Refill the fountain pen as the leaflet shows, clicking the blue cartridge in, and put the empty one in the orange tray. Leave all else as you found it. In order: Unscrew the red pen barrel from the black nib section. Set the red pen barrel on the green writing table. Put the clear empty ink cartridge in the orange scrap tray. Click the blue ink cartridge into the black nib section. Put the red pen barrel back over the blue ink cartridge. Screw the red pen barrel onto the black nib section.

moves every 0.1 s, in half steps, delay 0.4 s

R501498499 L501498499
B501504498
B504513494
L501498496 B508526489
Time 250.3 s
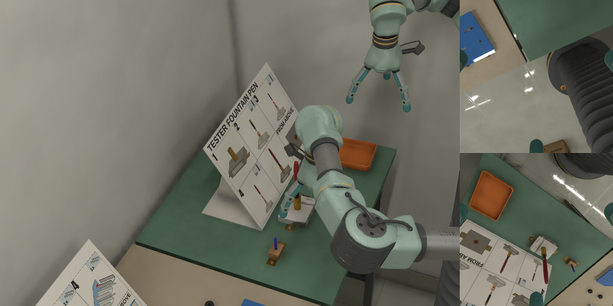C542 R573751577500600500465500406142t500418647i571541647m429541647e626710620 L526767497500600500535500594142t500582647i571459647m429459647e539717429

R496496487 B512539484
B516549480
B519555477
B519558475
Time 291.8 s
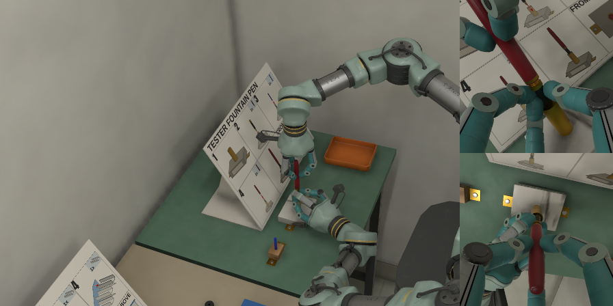C542 R517800560500600500562500579009t500488646i511506646m489507645e585726574 L517819558438500579579500562004t500516645i505495644m496496642e525798450

R503498497500356500500
R503498497500362500500
R501494496500398500500
R500492497500442500500i489492493m511494494
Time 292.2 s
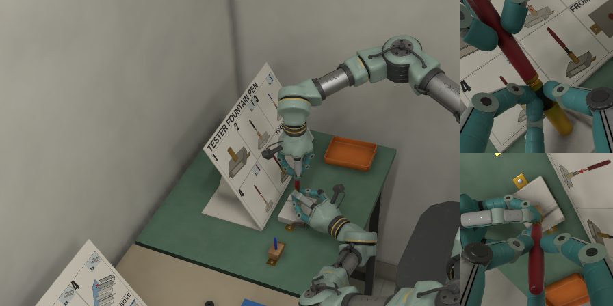C542 R517799560500600500485500599009t500488646i511507646m489507645e584724574 L517819558438500579579500562004t500516645i505495644m496496642e525798450

hold
hold
hold
hold
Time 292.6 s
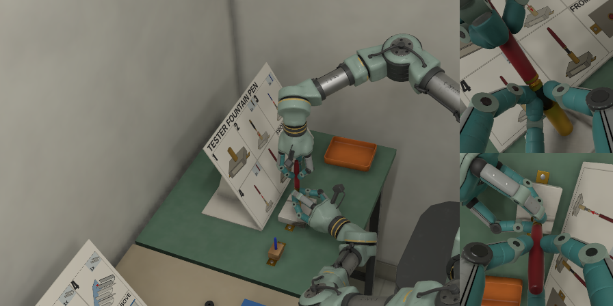C542 R517799560500600500426500567009t500488646i511507646m489507645e584723573 L517819558438500579579500562004t500516645i505495644m496496642e525798450

hold
R503474497
R503450497
R503424497
R504412496
R508414500500502500500
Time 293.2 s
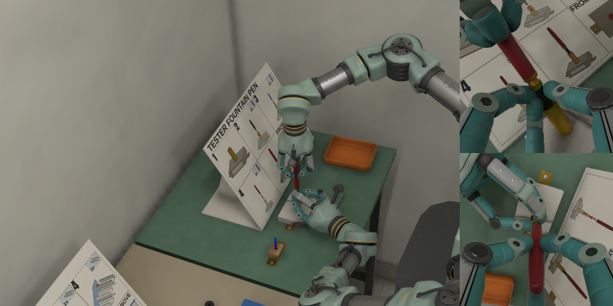C542 R517799560500600500422500563009t500488646i511507646m489507645e584722573 L517819558438500579579500562004t500516645i505495644m496496642e525798450

R516430507500504500500
R537470528500510500500
R559512545500516500500
R578546561500522500500
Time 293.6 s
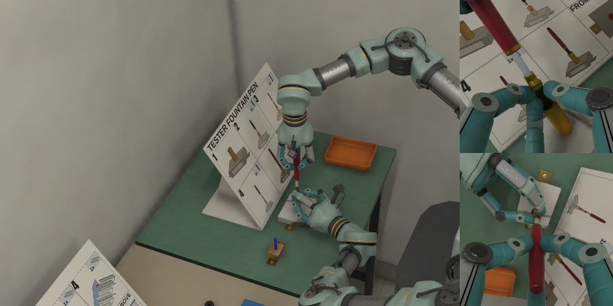C542 R517790560500600500422500563009t500488646i511507646m489507645e585717572 L517819558438500579579500562004t500516645i505495644m496496642e525798450

R585566565500524500500
R575578558500520500500
R562588545501516499500
R543596530501510499500
